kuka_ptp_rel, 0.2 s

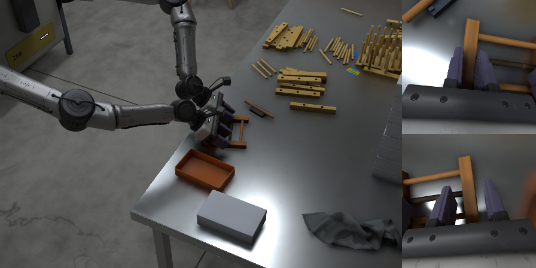R joints 65 -12 -84 38 -152 36 50, 711 152 37, 71 31 -63, 40 -92 0, 42. L joints 83 33 -120 86 26 -61 -67, 663 268 26, 70 31 -64, 40 -92 0, 19. Torso joints 282. Base. Camera 1320 -938 1276, -39 60 -70, 86 51 -3

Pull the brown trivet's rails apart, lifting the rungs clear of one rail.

R: PTP_REL {A1 0.09, A2 -0.88, A3 -1.85, A4 -2.27, A5 1.09, A6 -1.73, A7 0.52}
L: GRIP(0.2)
